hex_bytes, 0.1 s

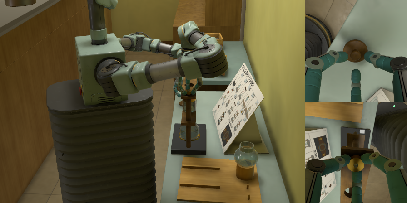R 122 639 1473, -1 100 -1, -85 -1 52, 22, tips 0 -19 146, 17 8 147, -15 11 146. L 140 870 1948, 0 100 0, 52 0 86, 34, tips 0 25 146, 21 -13 146, -22 -13 147. Base. Camera 933, -2 42 91, 100 4 0

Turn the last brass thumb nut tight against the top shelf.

800800800801800819F32800800800800800800800800800800800800800800800C29800800800800800800800800800800800800
